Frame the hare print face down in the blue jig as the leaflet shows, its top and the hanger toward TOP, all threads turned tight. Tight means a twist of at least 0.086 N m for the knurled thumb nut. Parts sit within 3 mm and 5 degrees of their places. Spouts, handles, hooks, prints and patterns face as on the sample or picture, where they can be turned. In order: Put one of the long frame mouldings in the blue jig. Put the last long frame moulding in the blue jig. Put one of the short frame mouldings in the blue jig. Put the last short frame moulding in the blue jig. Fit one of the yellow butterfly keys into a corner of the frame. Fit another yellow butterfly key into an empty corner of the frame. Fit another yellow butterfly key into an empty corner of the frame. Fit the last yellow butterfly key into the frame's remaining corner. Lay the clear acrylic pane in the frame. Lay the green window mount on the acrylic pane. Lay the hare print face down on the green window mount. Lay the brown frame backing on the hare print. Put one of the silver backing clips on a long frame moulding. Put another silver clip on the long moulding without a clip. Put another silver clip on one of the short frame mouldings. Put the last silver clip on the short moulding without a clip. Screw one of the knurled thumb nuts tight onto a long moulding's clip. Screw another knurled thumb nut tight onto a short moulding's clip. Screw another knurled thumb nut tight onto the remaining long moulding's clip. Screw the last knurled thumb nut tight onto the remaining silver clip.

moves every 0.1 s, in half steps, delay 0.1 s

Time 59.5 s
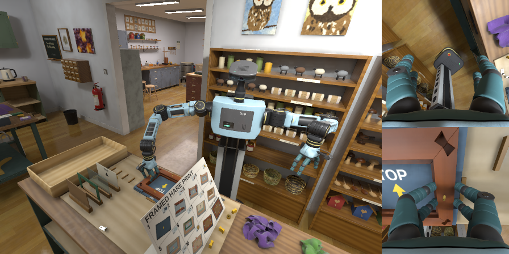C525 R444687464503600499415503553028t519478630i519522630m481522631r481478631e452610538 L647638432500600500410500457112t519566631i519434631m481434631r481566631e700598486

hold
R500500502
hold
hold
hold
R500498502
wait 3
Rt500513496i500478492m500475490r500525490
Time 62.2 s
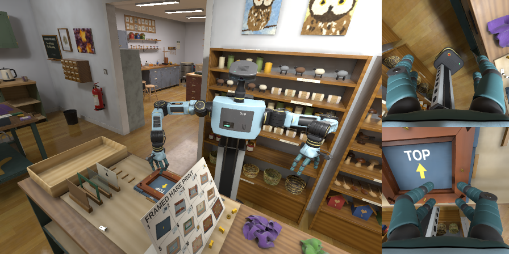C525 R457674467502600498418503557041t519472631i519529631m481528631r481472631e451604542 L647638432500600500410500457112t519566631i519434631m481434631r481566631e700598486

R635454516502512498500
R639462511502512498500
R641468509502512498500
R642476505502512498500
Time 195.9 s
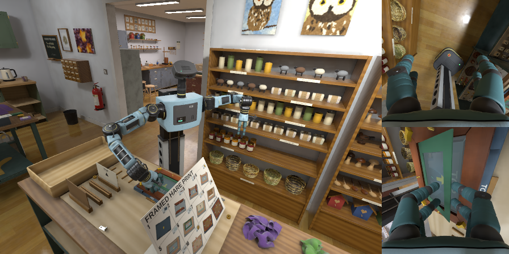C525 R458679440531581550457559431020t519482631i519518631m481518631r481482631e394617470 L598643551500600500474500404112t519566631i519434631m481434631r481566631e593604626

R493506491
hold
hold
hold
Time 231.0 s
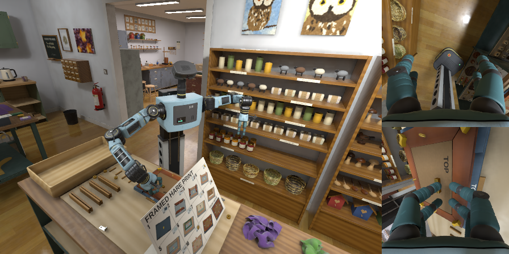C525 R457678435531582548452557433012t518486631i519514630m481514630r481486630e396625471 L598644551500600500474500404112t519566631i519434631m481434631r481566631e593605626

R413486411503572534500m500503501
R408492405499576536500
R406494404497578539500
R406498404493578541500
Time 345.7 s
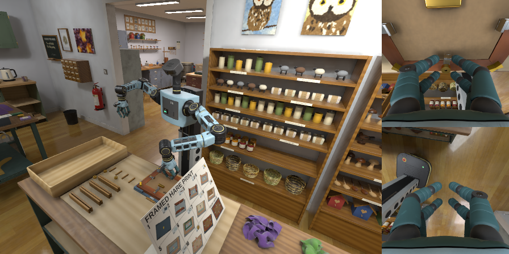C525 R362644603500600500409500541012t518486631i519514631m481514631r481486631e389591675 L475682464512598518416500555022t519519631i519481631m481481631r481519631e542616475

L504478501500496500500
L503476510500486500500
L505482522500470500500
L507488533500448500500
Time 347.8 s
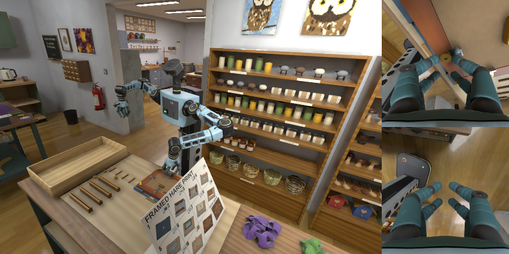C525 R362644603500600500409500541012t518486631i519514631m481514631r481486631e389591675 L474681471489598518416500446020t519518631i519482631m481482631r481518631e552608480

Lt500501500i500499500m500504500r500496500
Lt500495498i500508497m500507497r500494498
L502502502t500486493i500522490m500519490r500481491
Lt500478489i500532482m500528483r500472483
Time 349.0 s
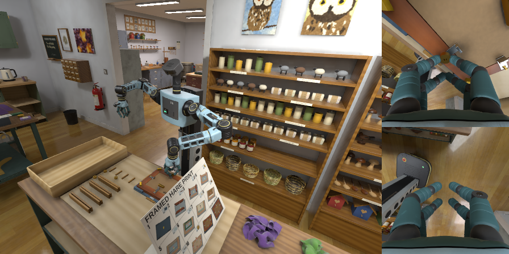C525 R362644603500600500409500541012t518486631i519514631m481514631r481486631e389591675 L476682471495598520403500476013t519514630i519485630m481496627r481506627e550610479

L512498500500580500500
L512498498500578500500
L512500498500580500500
L512500496500578500500
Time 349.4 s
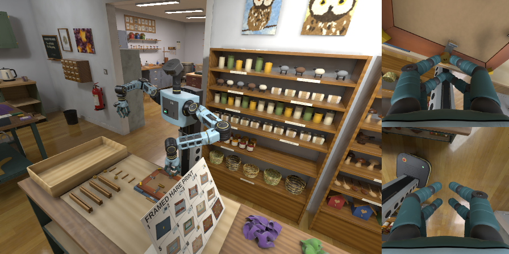C525 R362644603500600500409500541012t518486631i519514631m481514631r481486631e389591675 L478682471504598520402500521013t519514630i519485630m481496627r481506627e548612478

L512500496500580500500
L509500495500578500500
L509500495500580500500
L509500493500578500500
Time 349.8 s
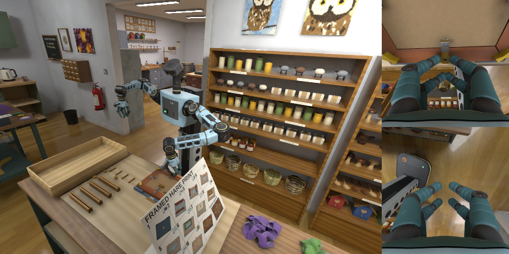C525 R362644603500600500409500541012t518486631i519514631m481514631r481486631e389591675 L479682471513598516421500561013t519514630i519485630m481496627r481506627e546614477

L507498493500578500500e491500495
L505500493500568500500e493496495
L503498494500556500500
L503500495500534500500
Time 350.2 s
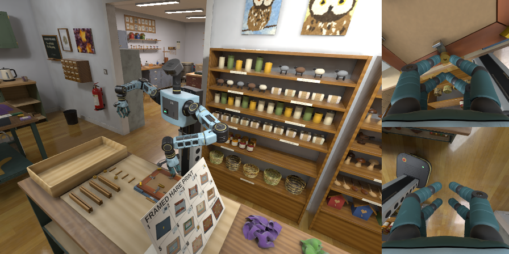C525 R362644603500600500409500541012t518486631i519514631m481514631r481486631e389591675 L481682469518598509454500589013t519514630i519485630m481496627r481506627e545614476

L502500498500518500500
hold
hold
hold
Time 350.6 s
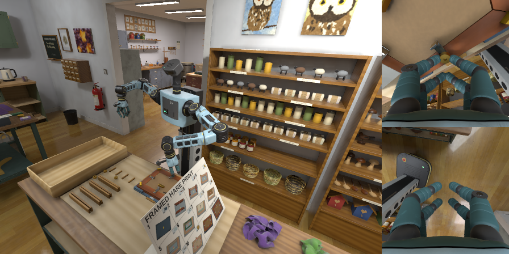C525 R362644603500600500409500541012t518486631i519514631m481514631r481486631e389591675 L481682468519598506468500595013t519514630i519485631m481496627r481506627e545614476

Lt499484493i500525488m500515491r500484491
Lt500495498i500509497m500505497r500494497
Lt500501500i500499500m500499500r500501500
Lt500503500i500497500m500497500r500503500
hold
L502498502
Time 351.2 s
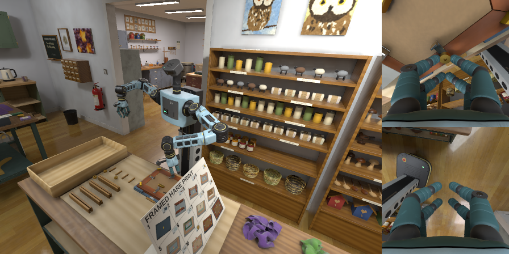C525 R362644603500600500409500541012t518486631i519514631m481514631r481486631e389591675 L481682468519598506468500595018t519516630i519482631m481493627r481508628e544614476

L502498502
Li500501500
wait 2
L502498502
L502496502
L502488502
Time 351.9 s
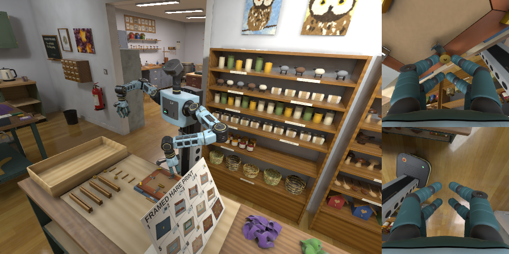C525 R362644603500600500409500541012t518486631i519514631m481514631r481486631e389591675 L481682468519598506468500595020t519518630i519482631m481492627r481509627e545614476

L502472502
L502448502500498502500
L504418501497496508500m500495502r500505502
L510392501496492513500t500501501i500499500m500492503r500507503
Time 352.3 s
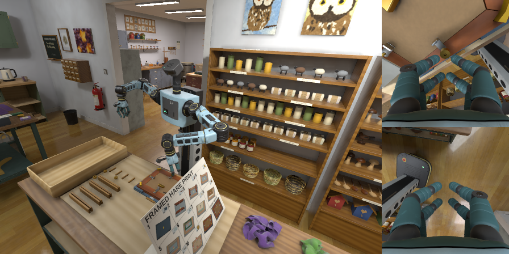C525 R362644603500600500409500541012t518486631i519514631m481514631r481486631e389591675 L481676468519598506468500595019t519518630i519482631m481492627r481509628e545613476

L514374502492490517500m500491503r500508503
L521364503493488519500t499501501m500493502r500506502
L527368502493488519500r500504501
L535382503494490519500m500497501
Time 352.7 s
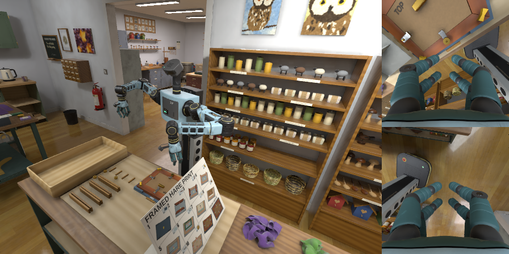C525 R362644603500600500409500541012t518486631i519514631m481514631r481486631e389591675 L483656468509600503463501593021t519519631i519481631m481483630r481517631e552606480

L539424503496492515500
L539464503497494510500
L529492502r500501500
hold
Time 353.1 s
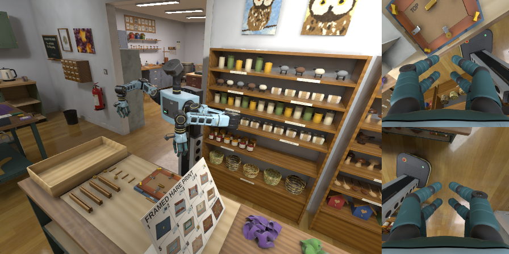C525 R362644603500600500409500541012t518486631i519514631m481514631r481486631e389591675 L488644469501600500459500591022t518519631i519481631m481482631r481518631e561599488

hold
L502500502500500500500
hold
hold
B501502503
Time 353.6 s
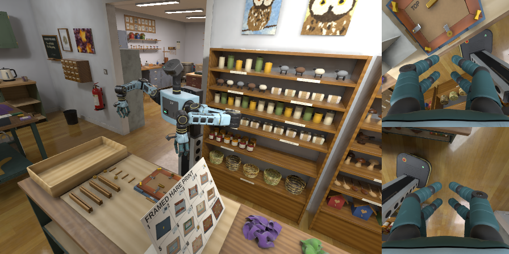C525 R362644603500600500409500541012t518486631i519514631m481514631r481486631e389591674 L489644469500600500458500591022t518519631i519481631m481481631r481519631e563598490

B504507513
B509514528
B514521544
B518528557
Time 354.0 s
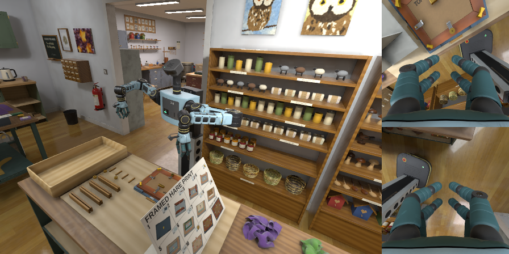C525 R362644597500600500407500538012t518486631i519514631m481514631r481486631e387591668 L494644467500600500455500589022t518519631i519481631m481481631r481519631e567598490

B521534566
B522537573
B523539577
B523539577
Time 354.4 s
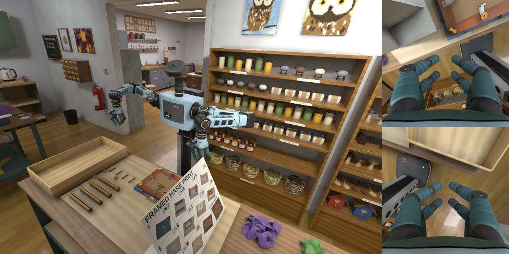C525 R366644559500600500402500521012t518486631i519514631m481514631r481486631e378592635 L520645455500600500440500580022t518519631i519481631m481481631r481519631e587598491

L503498504 B522537573
B520533566
B517528557
B514522545
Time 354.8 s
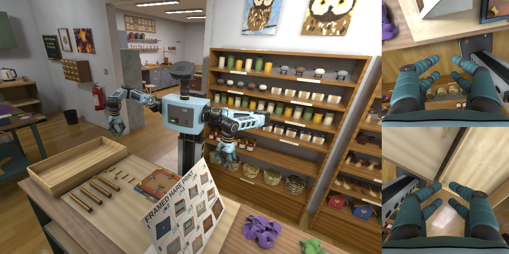C525 R381644518500600500400500500012t518486631i519514631m481514631r481486631e376591595 L552645448500600500424500565022t518519631i519481631m481481631r481519631e610598498

B509515531
B505507515
hold
hold
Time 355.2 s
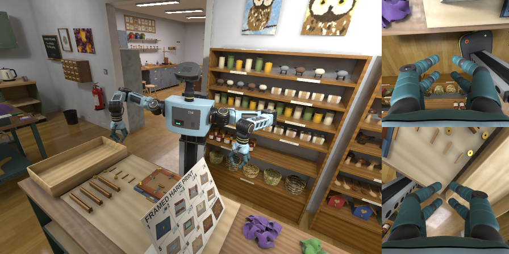C525 R390644501500600500400500490012t518486631i519514631m481514631r481486631e377591576 L567645447500600500419499558022t518519631i519481631m481481631r481519631e620598503

hold
hold
hold
hold
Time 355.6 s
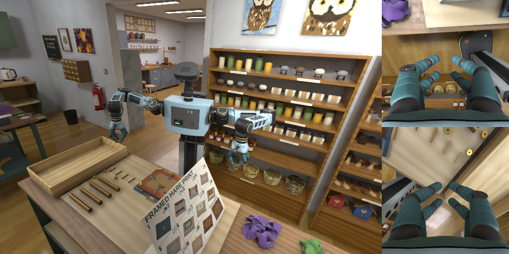C525 R389644501500600500400500490012t518486631i519514631m481514631r481486631e377591576 L566644448500600500419500558022t518519631i519481631m481481631r481519631e620598502

hold
hold
R489500491500494502500t500496500i500503500m500504500r500497500
R475502479503484504500t500492500i500508500m500508500r500492500
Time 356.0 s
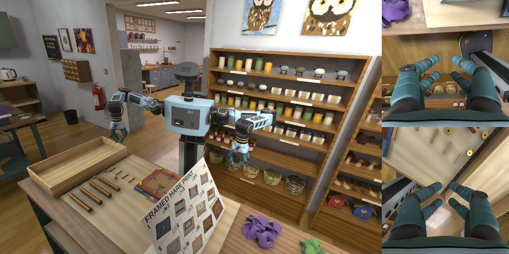C525 R389644501500600500400500490012t518486631i519514631m481514631r481486631e377591576 L567644448500600500419500558022t518519631i519481631m481481631r481519631e620598502

R456516460505472505500
R442534445505460507500
R431558435507450507500
R426574431509444509500
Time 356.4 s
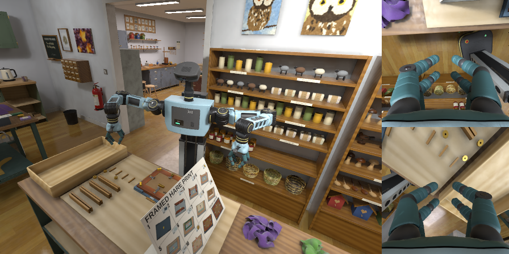C525 R383646496498600502403498478026t518479631i519521631m481521631r481479631e374598570 L567644448500600500419500558022t518519631i519481631m481481631r481519631e620598502

R426586431510442511500
R428592433512440511500
R428594433512440511500
R428594433512438511500
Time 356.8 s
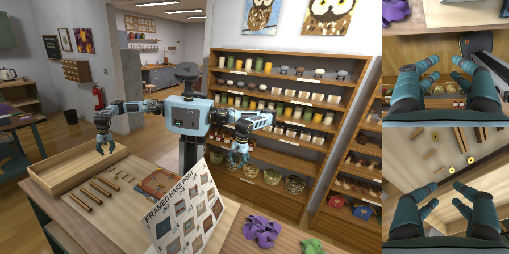C525 R371659484493600506415497448028t518478631i519522631m481522631r481478631e372612557 L567644448500600500419500558022t518519631i519481631m481481631r481519631e620598502

R431586435512442511500
R437574440511448509500
R447554451509458507500
R461536463507470505500
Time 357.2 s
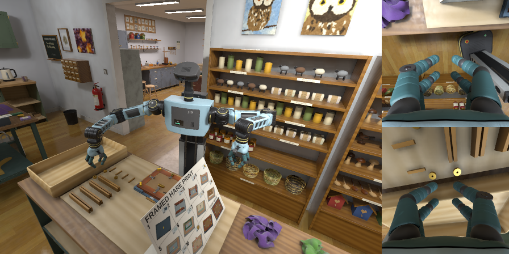C525 R359674473486599510436499423028t518478631i519522631m481522631r481478631e374623544 L567644448500600500419500558022t518519631i519481631m481481631r481519631e620598503

R475524479505482503500m500507502
Rm500514505
R485514496500496500500m500514504
Rm500510502
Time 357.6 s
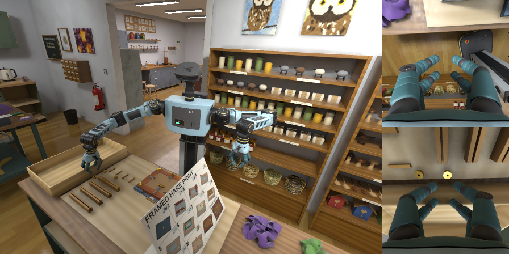C525 R355678468483598512446501416028t518478631i519522631m481518630r481477631e376626537 L568645448500600500418500558022t518519631i519481631m481481631r481519631e620598502

Rm500508502r500502500
R499496506m500506501
hold
Rm500501500
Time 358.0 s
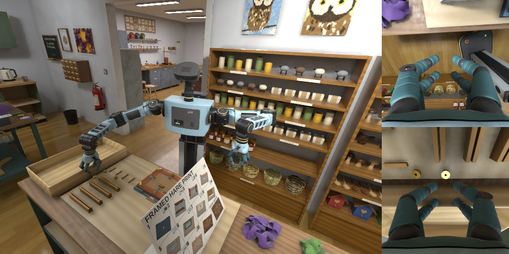C525 R354678468483598512447501415028t518478631i519522631m481526632r481479631e376626538 L567644448500600500419500558022t518519631i519481631m481481631r481519631e620598503

hold
Rm500498500
R500500502501500504500t500501500i500498500m500498499r500501500
R502502502506500513500t500504499i500493498m500491498r500506499
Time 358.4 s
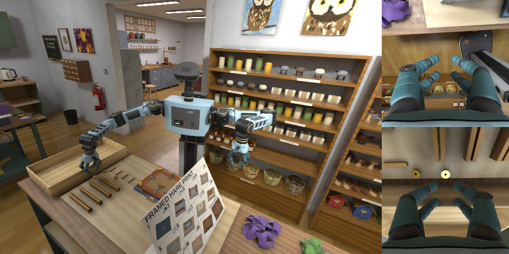C525 R354678468483598511447500415028t518478631i519522631m481527632r481479631e376626538 L567644448500600500419500558022t518519631i519481631m481481631r481519631e620598503

R504508499513500524500t500508498i500488496m500486496r500511497
R508512497521500536500t500509498i500487496m500485496r500513496
R507516495524500541500t500498501i500504501m500500501r500497501e516510455
R508520497519500536500m500505502e513506462
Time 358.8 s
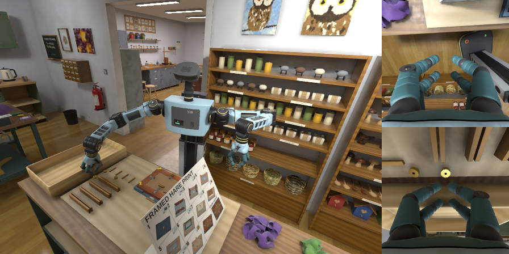C525 R354680468470593519447500415009t518486629i519511628m481514629r481489628e377627535 L567644448500600500419500558022t518519631i519481631m481481631r481519631e620598503

R506524499513500524500e510502472
R502528502i500504501
R500530502
R500532502
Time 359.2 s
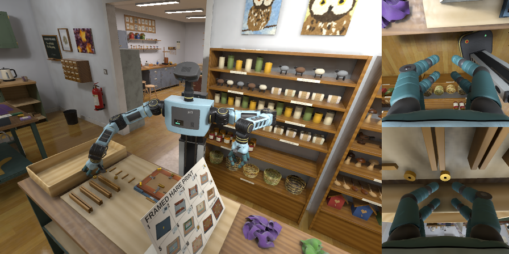C525 R355684468457587526447499415023t518480631i519520631m481520631r481481631e379628530 L567644448500600500419500558022t518519631i519481631m481481631r481519631e620598503

R500528502r500499500
R502518502
hold
R500502502
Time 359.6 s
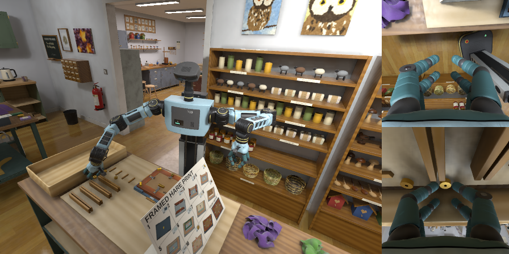C525 R355688468457587526447499415023t518480631i519520631m481520631r481480631e379629529 L567644448500600500419500558022t518519631i519481631m481481631r481519631e620598503

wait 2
Rt500505500i500496500m500495500r500505500
hold
Rt500505500i500496500m500495500r500505500
Rt500501500i500501500m500495500r500505500
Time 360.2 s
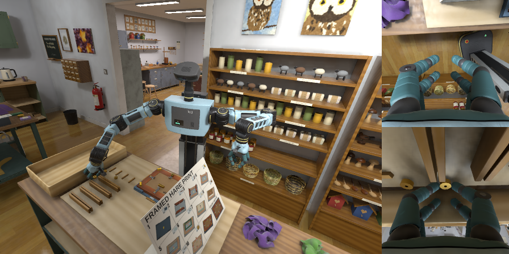C525 R355688468457587526447499415019t518483631i519518631m481517631r481483631e380629529 L567644448500600500418500558022t518519631i519481631m481481631r481519631e620598503

Rm500495500r500505500
Rm500495500r500505500
Rm500495500r500505500
Rm500495500r500505500
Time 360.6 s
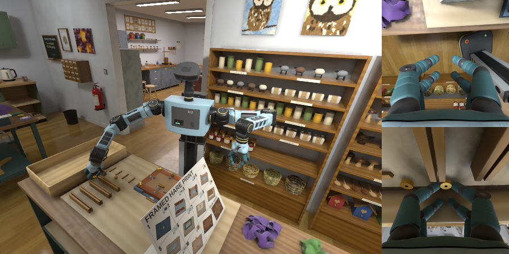C525 R355688468457587526447499415019t518483632i519519631m481512631r481488631e380629529 L567644448500600500419500558022t518519631i519481631m481481631r481519631e620598503

Rm500495500r500505500
Rt500502499i500499499m500499499r500501499
Rt500507498i500492498m500493497r500507497
Rt500509497i500488496m500490495r500510495
